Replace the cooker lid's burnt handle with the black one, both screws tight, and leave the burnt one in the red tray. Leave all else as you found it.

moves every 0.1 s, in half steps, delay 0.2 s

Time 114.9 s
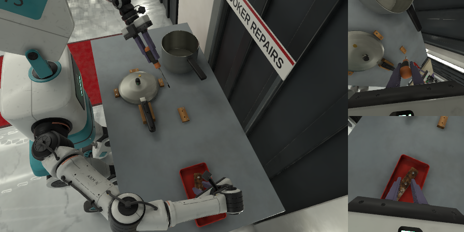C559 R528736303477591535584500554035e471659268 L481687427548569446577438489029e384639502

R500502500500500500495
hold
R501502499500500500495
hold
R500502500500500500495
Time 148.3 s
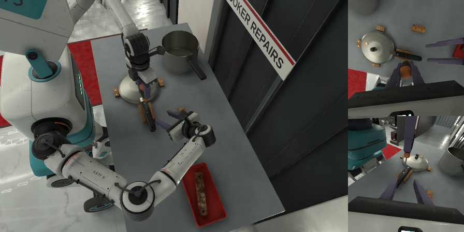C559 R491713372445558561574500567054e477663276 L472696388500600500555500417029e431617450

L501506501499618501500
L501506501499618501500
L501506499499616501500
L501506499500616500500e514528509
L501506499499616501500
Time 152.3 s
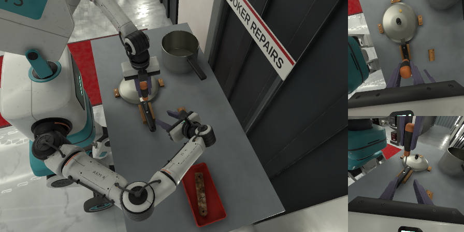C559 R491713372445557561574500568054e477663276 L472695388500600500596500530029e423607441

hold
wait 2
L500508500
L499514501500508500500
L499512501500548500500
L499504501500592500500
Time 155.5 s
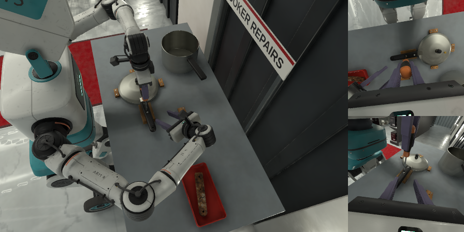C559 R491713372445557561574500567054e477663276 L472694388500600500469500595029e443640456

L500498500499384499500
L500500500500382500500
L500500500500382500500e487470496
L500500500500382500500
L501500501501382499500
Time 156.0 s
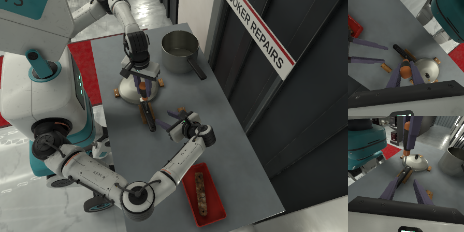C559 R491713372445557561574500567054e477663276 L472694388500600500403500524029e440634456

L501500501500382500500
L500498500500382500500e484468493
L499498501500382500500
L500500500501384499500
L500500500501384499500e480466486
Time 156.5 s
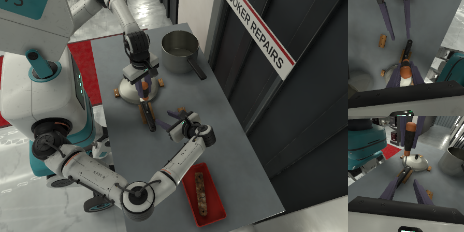C559 R491713372445557561574500567054e477663276 L472694388500600500436500423029e436626454

L500498500500382500500
L499498501500382500500
L500500500500382500500
L500504500500382500500e476464476
L500506500501382499500
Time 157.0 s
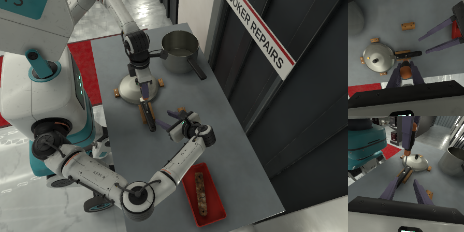C559 R491713372445557561574500567054e477663276 L472694388500600500541500409029e431617451

L499504499501382499500
L499504499500386500500
L500508500500404500500
L500514500500428500500
L500510500500460500500
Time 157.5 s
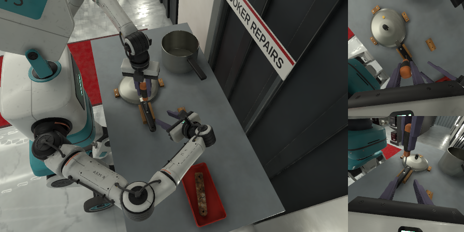C559 R491713372445557561574500568054e477663276 L472695388500600500600500497029e425608443

L499506501500486500500
hold
hold
L500506500500550500500
L500506500501598501500
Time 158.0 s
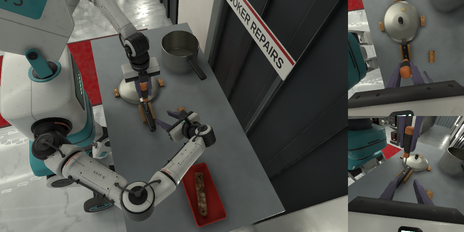C559 R491713372445558561574500568054e477663276 L472696388500600500595500532029e423606440

L500506500501614501500
L501506501499616501500
L500506503499616501500
L501506501499616501500e523532525
L501506501500618500500
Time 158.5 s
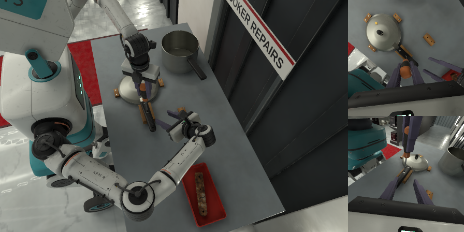C559 R491713372445558561574500567054e477663276 L472696388500600501590500456029e428612446

L501506501500618500500
L501506501499616501500
L503506500499616501500
L503506500500616500500
L503506500499616501500
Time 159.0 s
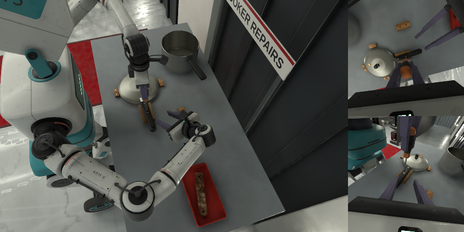C559 R491713372445558561574500567054e477663276 L472696388500600501504501400029e434621452

L501506501497616500500e513530513
L500506500497616500500
L501506499499616501500
L501506499499616501500
L501506499499616501500
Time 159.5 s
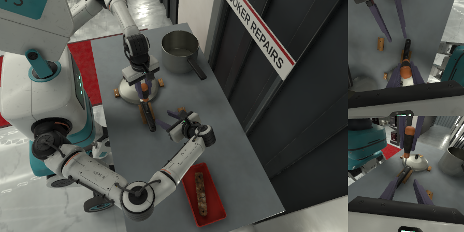C559 R491714372445558561574500567054e477663276 L472696388500600501420500440029e438629454

L500506500497616500500
L500506500497616500500e508526509
L501506499499616501500
L501506499499616501500
L500504500499610501500
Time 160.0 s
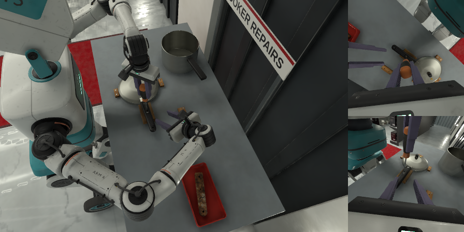C559 R491713372445558561574500567054e477663276 L472696388500600501415500552029e441636456

L500494500499570501500
L500484500499518501500
L500484500499454501500
L501492501499406499500e490474501
L501498501499386499500e487470501
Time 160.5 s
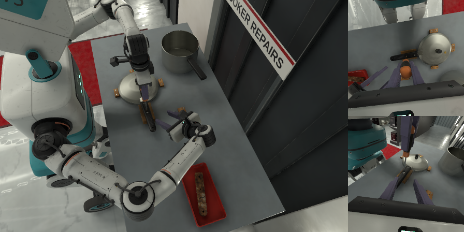C559 R491713372445557561574500567054e477663276 L472695388500600501470499595029e443640455

L500500500500382500500
L501500499500382500500
L503498500500384500500
L500500500499384499500
L499500501499382499500e484466496
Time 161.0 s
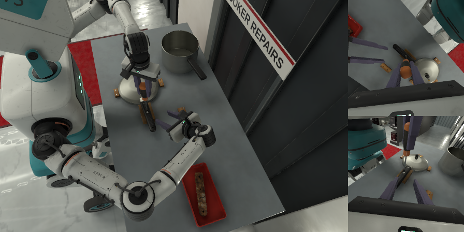C559 R491713372445557561574500567054e477663276 L472694388500600500403500524029e440634455

L500500500500382500500
L500498500500382500500
L500500500500382500500
L499500501500382500500
L499498501500382500500e479464484
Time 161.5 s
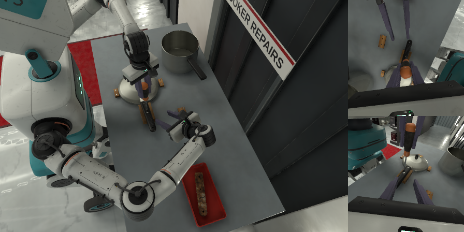C559 R491713372445557561574500567054e477663276 L472694388500600500436500423029e436626454

L500498500501382499500
L500498500501382499500
L500500500500382500500
L500500500500382500500
L500500500500384500500e475464472
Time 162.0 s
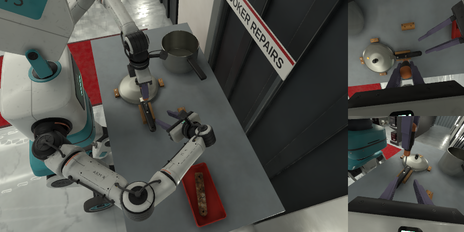C559 R491713372445557561574500568054e477663276 L472694388500600500542500409029e431617450

L500502500500384500500
L499504499500386500500
L500504500500402500500
L500500500500426500500
L500500500500460500500
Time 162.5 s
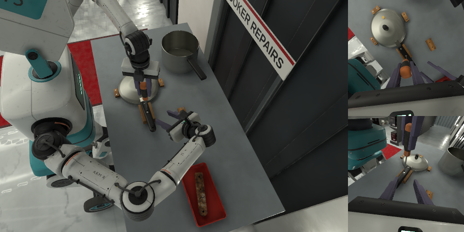C559 R491713372445557561574500568054e477663276 L472695388500600500600500497029e424608442

L500500500500486500500
hold
hold
L499506501
L499514501500508500500
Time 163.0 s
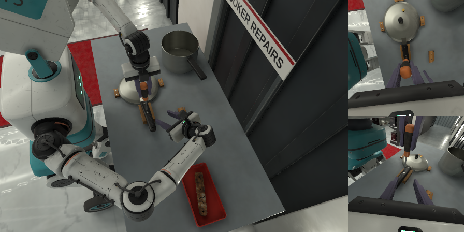C559 R491713372445557561574500567054e477663276 L472695388500600500595500532029e422605439

L499512501500548500500
L500504500500592500500
L500504500500610500500
L501504501500614500500
L501504501500616500500
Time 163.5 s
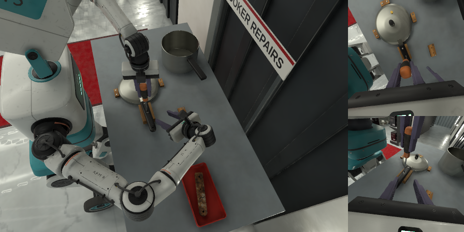C559 R491713372445558561574500567054e477663276 L472696388500600500600500497029e425608443

L501504501499614501500
L501504501500614500500e521532521
L501504501500614500500
L503504500500614500500
L503504500500616500500
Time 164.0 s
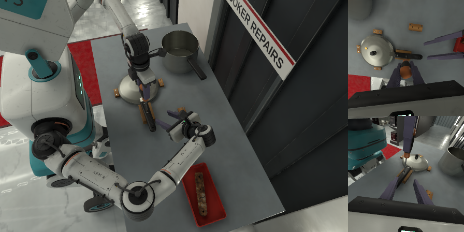C559 R491713372445558561574500567054e477663276 L472696388500600500554500416029e431617450

L503504500500616500500e517530514
L501504501500614500500
L500504500500614500500
L501506499499614501500
L501506499499614501500
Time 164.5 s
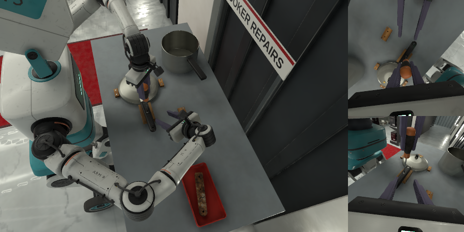C559 R491713372445558561574499567054e477663276 L472696388500600501451500413029e436626454

L500504500499616501500e510528510
L500506500497616500500
L500506500499614501500
L500506497500614500500
L500506497500616500500
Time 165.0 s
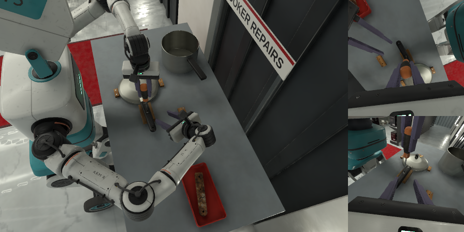C559 R491713372445558561574500567054e477663276 L472696388500600500401500512029e440634456

L499506499499616501500e508522503
L500504500499606501500
L499492499499566501500
L499482499500516500500
L500484500500456500500
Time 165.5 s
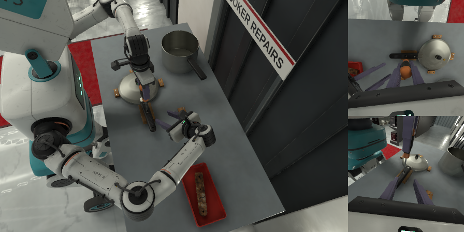C559 R491713372445558561574500567054e477663276 L472697388500600501453499588029e443640456

L500494500500408500500
L500498500500386500500
L501500501499382499500e487472499
L500500500499382499500
L500498500500382500500
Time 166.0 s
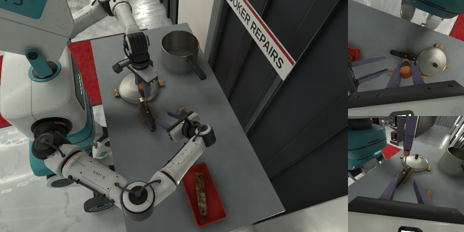C559 R491713372445557561574500567054e477663276 L472694388500600501423499564029e441636455

L500498500500382500500
L500500500500382500500e486468494
L500500500500384500500
L500500500499384499500
L501500501500382497500
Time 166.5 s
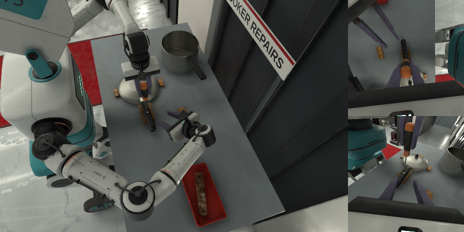C559 R491713372445557561574500568054e477663276 L472694388500600500409500458029e438628454

L501498501500382500500e480464486
L499498499500382500500
L499498499500382500500
L499500501500382500500
L499500501500382500500
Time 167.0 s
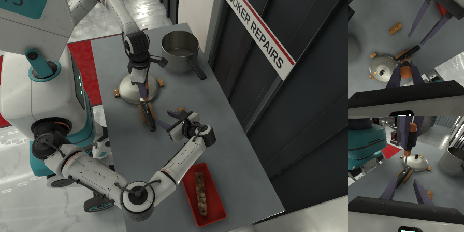C559 R491713372445557561574500567054e478663276 L472694388500600500498500400029e433619452

L500504500500382500500e476466473
L500506500500382500500
L500504500500384500500
L500502500500386500500
L500508500500402500500
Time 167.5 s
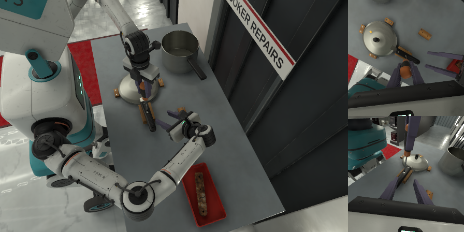C559 R491713372445557561574500568054e478663276 L472695388500600500589500455029e427611446

L499514499500426500500
L500510500500460500500
L500506500
hold
hold
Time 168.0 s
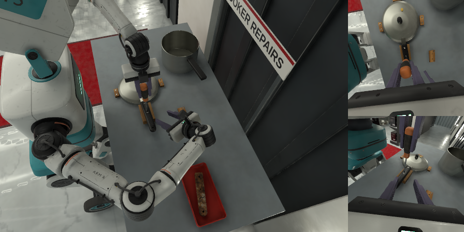C559 R491713372445558561574500568054e478663276 L472697388500600500595500531029e422605439

L500506500500548500500
L500506500500596500500
L501506501500614500500
L501506501500616500500
L501504501500618500500e525532528
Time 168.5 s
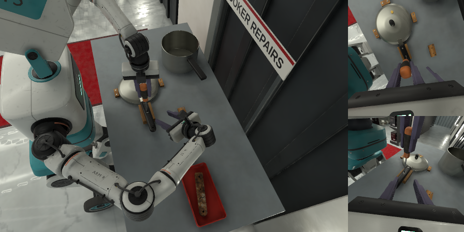C559 R491713372445558561574500567054e477663276 L472697388500600500600500498029e424608442

L501504501500618500500
L501504501499616501500
L501504501499616501500
L503504500500616500500
L503504500500616500500e518532516
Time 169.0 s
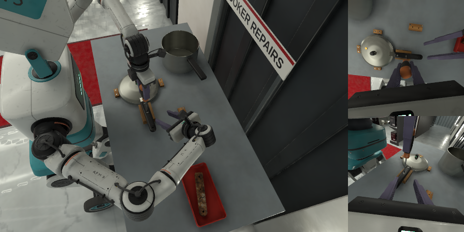C559 R491713372445558561574499567054e477663276 L472697388500600501545500411029e431616449

L503504500499616501500
L503504500499616501500
L501504501497616500500
L501504501497616500500
L501504499499618501500e513530510
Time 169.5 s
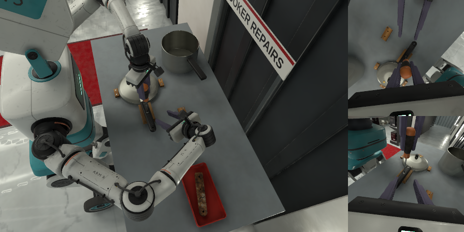C559 R491713372445558561574500567054e477663276 L472697388500600501443501418029e436625453

L501504499500618500500
L501504499499616501500
L501504499499616501500
L500504500499616501500
L500504500497616500500e507522507
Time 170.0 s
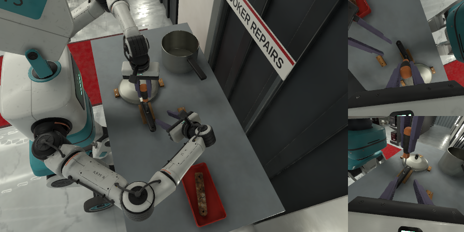C559 R491713372445558561574500567054e477663276 L472697388500600501401500512029e440633455

L503504500497618500500
L503504500499612499500
L503504500499572499500
hold
hold
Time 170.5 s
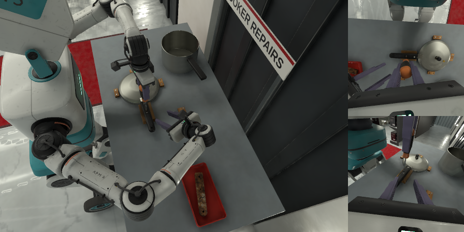C559 R491713372445558561574500567054e477663276 L472697388500600501460499592029e442639456

hold
hold
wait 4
L500504500500540500500
L500504500500576500500
L501504501500588500500
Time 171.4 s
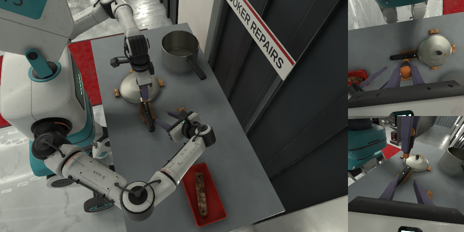C559 R491713372445558561574500567054e477663276 L472697388500600501473499596029e443640456

L501504501500590500500
L501504501500590500500
L501504501500584500500
L501504501500556500500
L501504501500526500500
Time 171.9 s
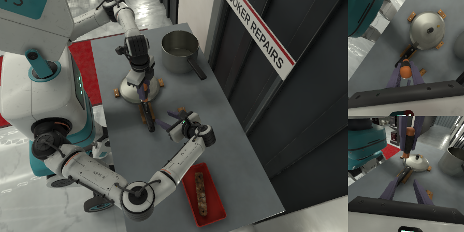C559 R491713372445558561574500567054e477663276 L472697388500600500546500589029e444644456

hold
hold
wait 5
L500504500500500500500
L500502500500492500500
L501486501500492500500
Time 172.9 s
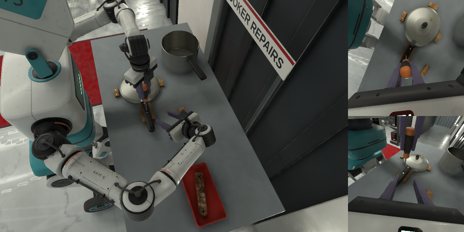C559 R491713372445558561574500567054e477663276 L472697388500600500558500581029e445645456

L501472501500488500500e490472501
L500476503500452500500e482450504
L499490507499410499500e480454508
L497498511499390499500e482468513
L496500516500386500500
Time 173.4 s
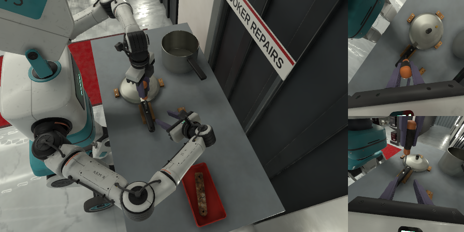C559 R491713372445557561574500568054e477663276 L472693388500600500532500595029e443639455

L494500520500386500500
L494500520500388500500
L493500521500388500500e479474516
L493500521500386500500e476470516
L494498520500386500500e476470513
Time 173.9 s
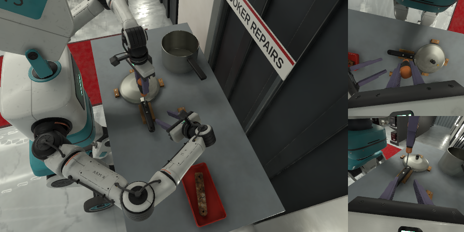C559 R491713372445557561574500567054e477663276 L470693393500600500432500573029e438632459

L496498518500388500500e483482511
L497500511500388500500e484484507
L499500507500386500500e483476500
L499500504500386500500
L500498503501388499500
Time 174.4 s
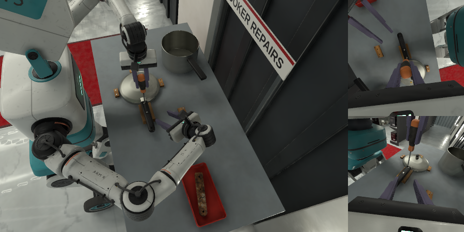C559 R491714372445557561574500567054e477663276 L469693397500600500403500475029e432626462

L500500500501388499500e480466486
L500500500499386499500
L500498500499386499500
L500498500500388500500e477464477
L500500500500388500500
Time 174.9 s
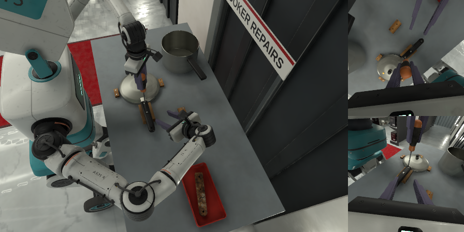C559 R491713372445557561574500567054e477663276 L469693398500600500477500403029e427617460

L499500501500386500500
L499500501500386500500
L499498499500388500500e475464463
L499498499500388500500
L500500500500388500500
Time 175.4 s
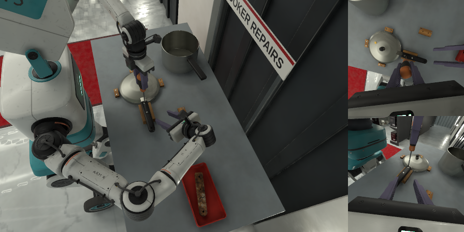C559 R491713372445557561574500568054e478663276 L469693398500600500567500426029e421608454

L500500500500386500500
L500498500500394500500
L500498500500436500500
L500500500500478500500
hold
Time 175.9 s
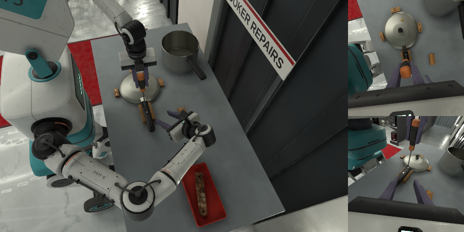C559 R491713372445557561574500568054e478663276 L469693398500600500598500522029e414600443

hold
hold
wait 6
L497502508500498500500
L496506516
L497506511
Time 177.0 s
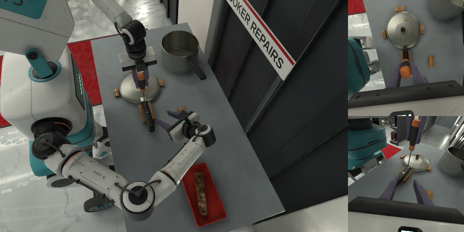C559 R491713372445557561574500567054e477663276 L469693398500600500595500531029e413599442

L499506504
L500512500501500501500
L500514500
L500510500
hold
